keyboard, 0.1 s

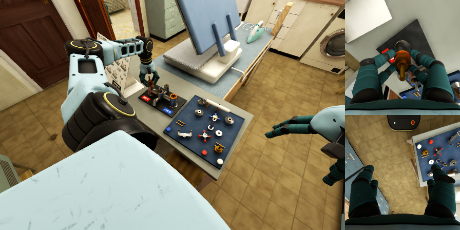R 302 302 120, 0 100 0, -59 0 81, 112, tips 19 -66 131, 19 66 131, -19 66 131, -19 -66 131. L -135 531 636, 0 100 0, 94 0 34, 27, tips 19 22 131, 19 -22 132, -19 -22 131, -19 22 131. Base. Head 54 53. Camera 634, 0 81 59, 100 0 0

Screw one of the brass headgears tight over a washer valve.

L> x1
